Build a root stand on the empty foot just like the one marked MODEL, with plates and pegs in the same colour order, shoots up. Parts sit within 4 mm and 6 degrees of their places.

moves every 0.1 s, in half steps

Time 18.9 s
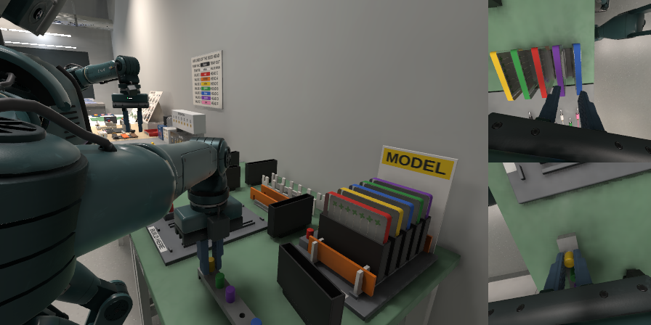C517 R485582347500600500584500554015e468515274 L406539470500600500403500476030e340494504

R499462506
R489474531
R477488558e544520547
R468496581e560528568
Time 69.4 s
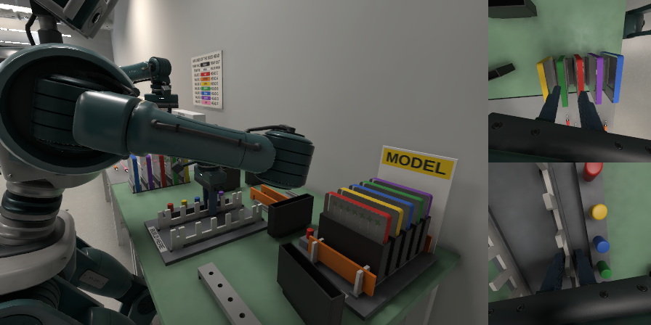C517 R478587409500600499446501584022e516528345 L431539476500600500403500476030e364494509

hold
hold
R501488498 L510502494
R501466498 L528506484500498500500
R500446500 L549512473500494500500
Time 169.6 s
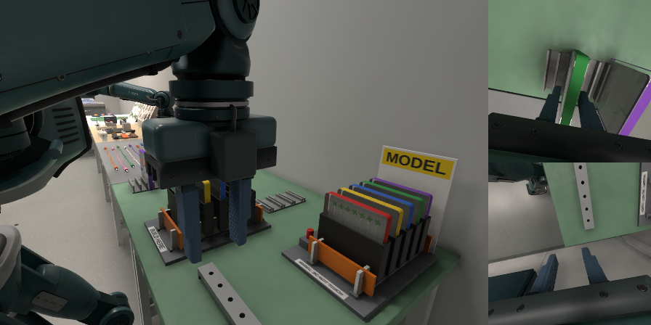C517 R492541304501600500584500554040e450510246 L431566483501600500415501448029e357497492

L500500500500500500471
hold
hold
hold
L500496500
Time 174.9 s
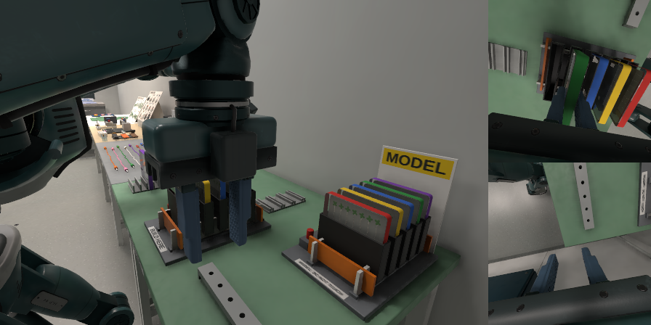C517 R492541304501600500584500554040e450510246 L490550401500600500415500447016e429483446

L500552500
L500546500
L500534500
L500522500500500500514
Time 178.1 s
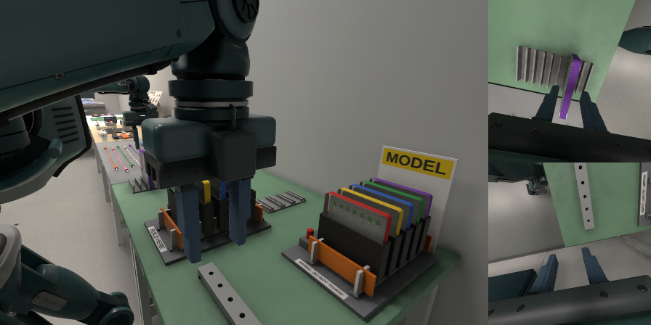C517 R492541304501600500584500554040e450509246 L413553470502600500415501447035e341498490

L483508518
L496504507
hold
L500500500
L500502500
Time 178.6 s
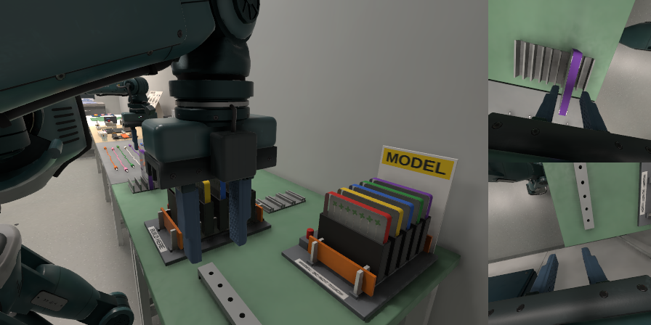C517 R492541304501600500584500554040e450509246 L412554471501600500415501447035e338500489

L502514501
L501528503
L501536503
L500538500500502500500
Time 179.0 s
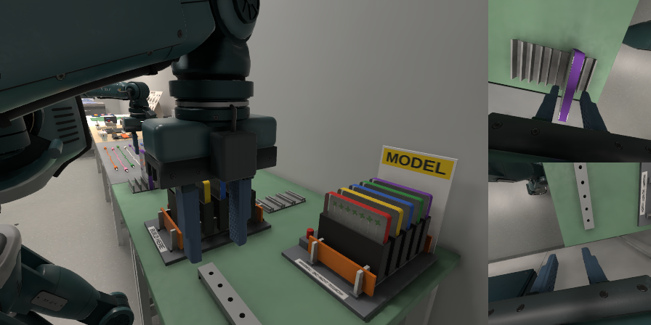C517 R492541304501600500584500554040e450509246 L412560472501600500415501447035e338501489

L500534500
L500528500500500500494
L500518500
L500510500
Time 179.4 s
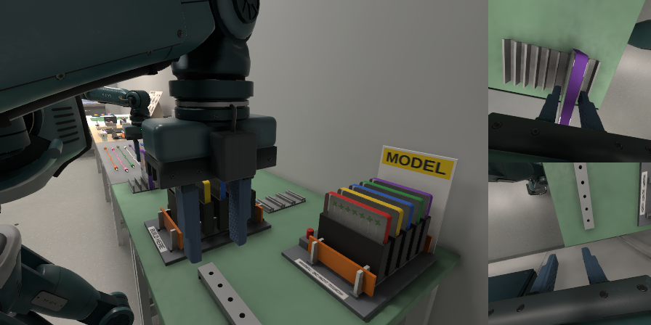C517 R492541304501600500584500554040e450509246 L412566472501600500415501447029e339502490

hold
hold
L500500500500500500471
hold
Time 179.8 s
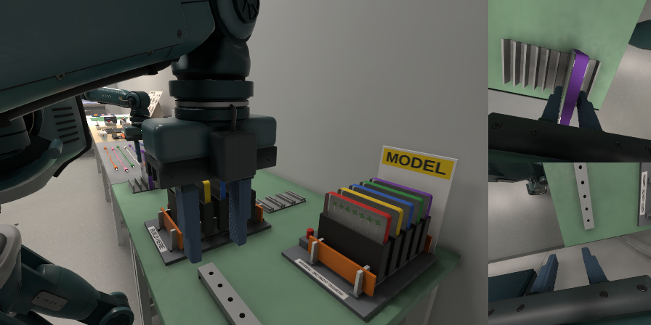C517 R492541304501600500584500554040e450509246 L412566472501600500415501447020e339503490

hold
hold
L500496500
L500480500
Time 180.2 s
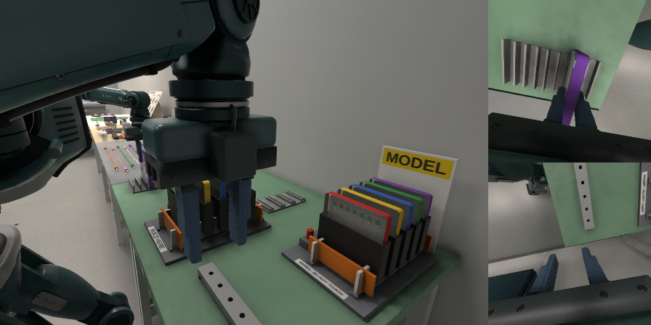C517 R492541304501600500584500554040e450509246 L412566472501600500415501447016e339503490

L500460500
L503448499
L508448498
L536458491
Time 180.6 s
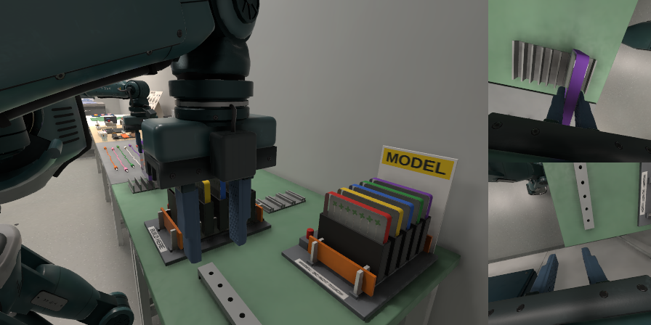C517 R492541304501600500584500554040e450509246 L413556471501600500415501447016e339501489

L567470482
L590476474
L599480470
L602480470
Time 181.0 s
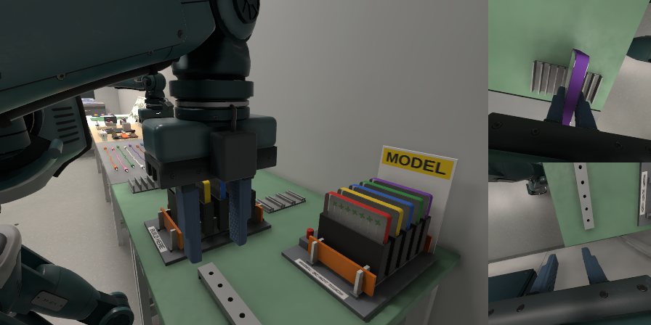C517 R492541304501600500584500554040e450509246 L431550466500600500415500447016e359491491

L602478470e605460484
L602478470e603464475
L599478466
L598478461
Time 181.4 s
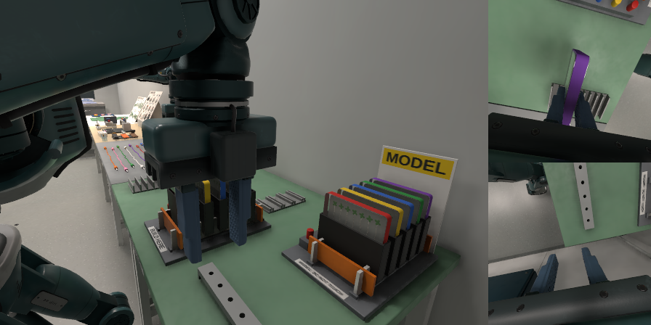C517 R492541304501600500584500554040e450509246 L453546459500600500415500447016e383483486

L596476457
L591476449
L586474442
L578474435e578484439
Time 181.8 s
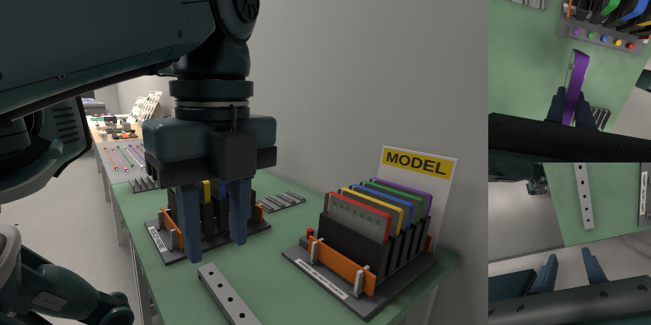C517 R492541304501600500584500554040e450509246 L473540447500600500415500447016e403481476

L572474426
L562472418
L555472412
L549472410
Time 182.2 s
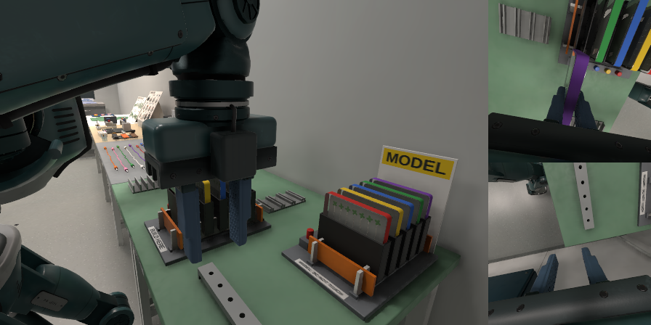C517 R492541304501600500584500554040e450510246 L487534429500600500415500447016e418479461

L545476408501498498500
L544490410
L539506419
L526526445
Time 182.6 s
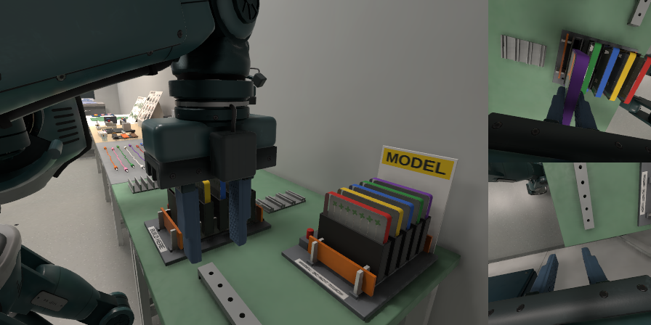C517 R492541304501600500584500554040e450510246 L496532410501600500415501447016e428480444

L513534475
L504524493
L501508498
hold
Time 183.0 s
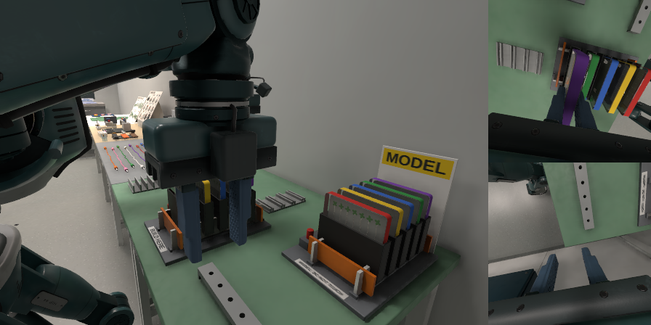C517 R492541304501600500584500554040e450510246 L498537406501600500415501447016e431482442

hold
L499506502499500502500
L499512502
L499512502
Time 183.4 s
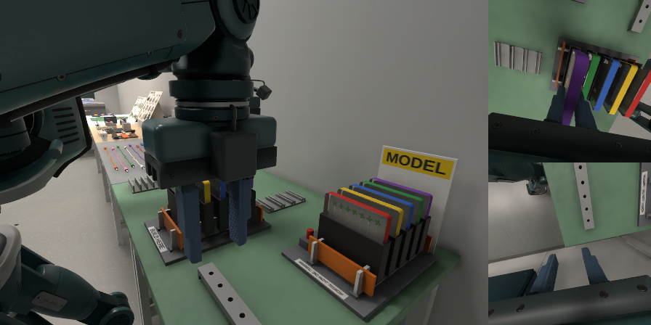C517 R492541304501600500584500554040e450510246 L498539407500600500415500447016e431483442

L499510502
L500510500
L500510500
L500506500
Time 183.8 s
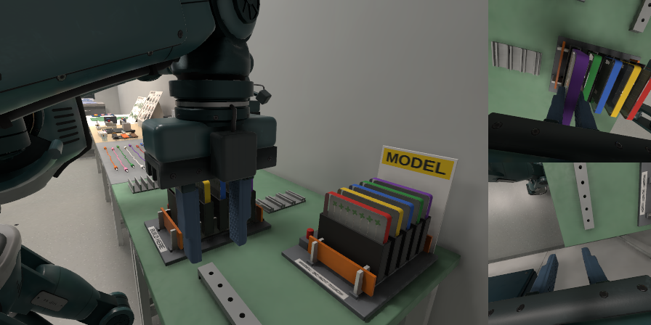C517 R492541304501600500584500554040e450510246 L497541407500600500415500447016e431484443

hold
L500500500
hold
L500502500
L500516500
L500534500e502508501
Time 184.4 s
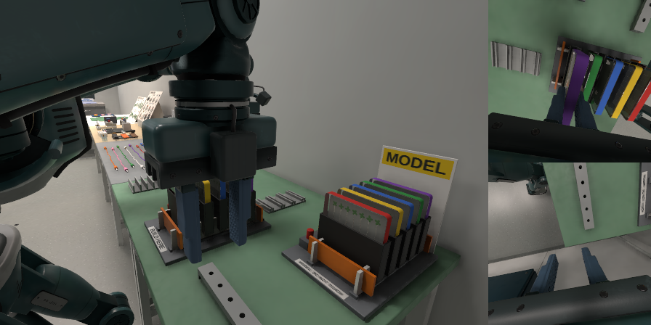C517 R492541304501600500584500554040e450510246 L498543407500600500415500447016e431485443

L500548500
L500554500
L500552500
L500546500
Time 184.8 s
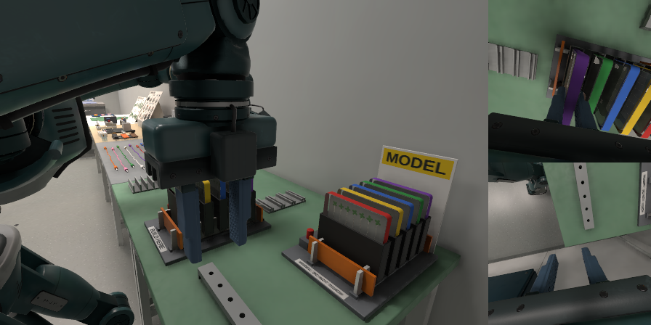C517 R492541304501600500584500554040e450510246 L498554407500600500415500447016e432489444

L500534500
L500522500500500500515
L500508500500500500511
hold
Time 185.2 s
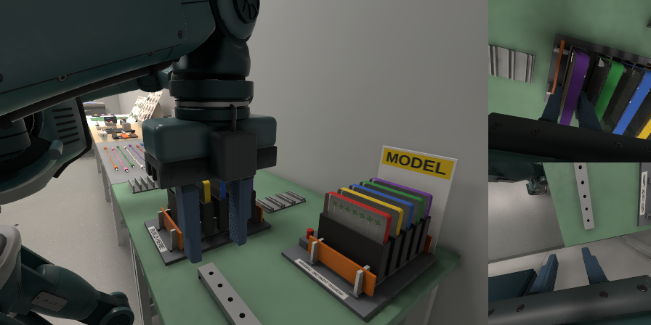C517 R492541304501600500584500554040e450510246 L498559407500600500416500446028e433492444

hold
L500496500
L500480500
L500460500
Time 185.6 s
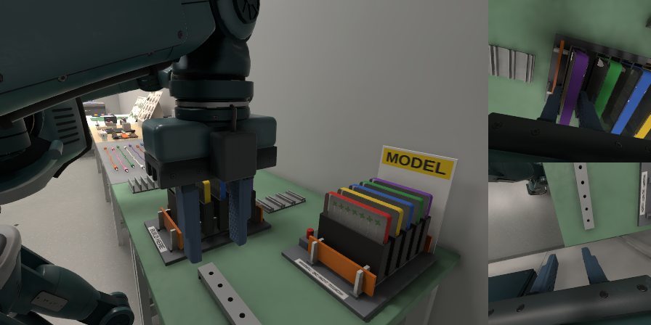C517 R492541304501600500584500554040e450510246 L498558407500600500415500447027e433491444

L500448500
L498446503
L485450526
L469456549
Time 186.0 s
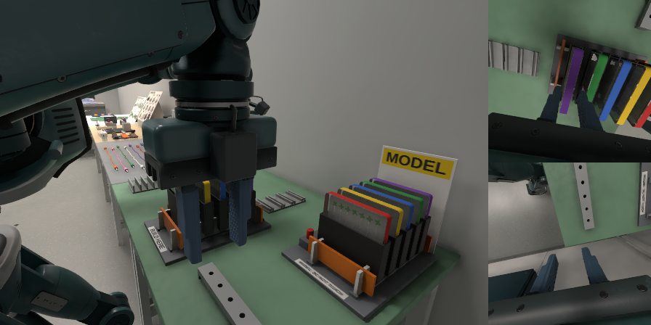C517 R492542304501600500584500554040e450510246 L496546409500600500415500447027e430485446

L457458568
L452458576500500500533
L450462577e443470561
L453468572
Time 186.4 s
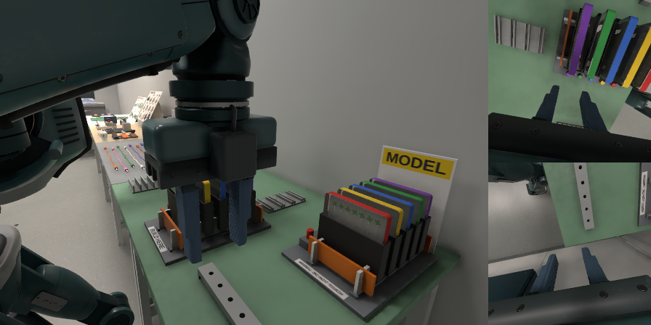C517 R492541304501600500584500554040e450510246 L486537425501600500416501446039e419479460

L464480557
L474492540
L488498521
hold
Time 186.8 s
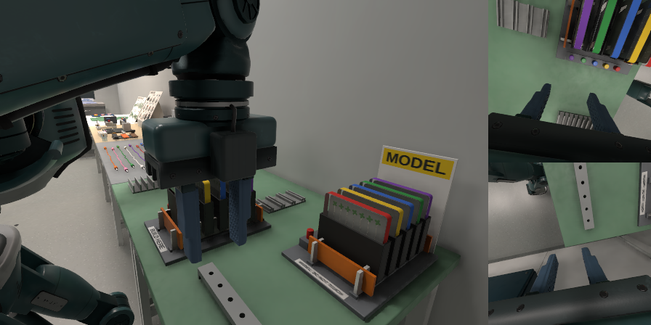C517 R492541304501600500584500554040e450510246 L480534434501600500415501447060e412477467

L500500500
hold
hold
hold
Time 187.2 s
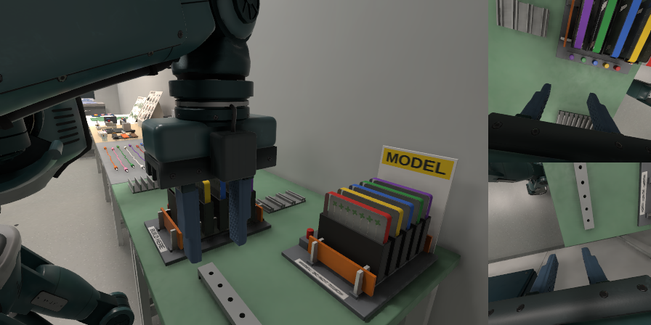C517 R492541304501600500584500554040e450510246 L480534434501600500415500447060e412477466

hold
hold
hold
hold
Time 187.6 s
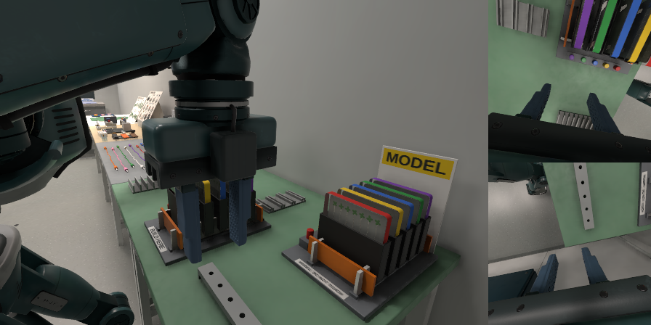C517 R492541304501600500584500554040e450510246 L480534434501600500416500447060e412477466

done
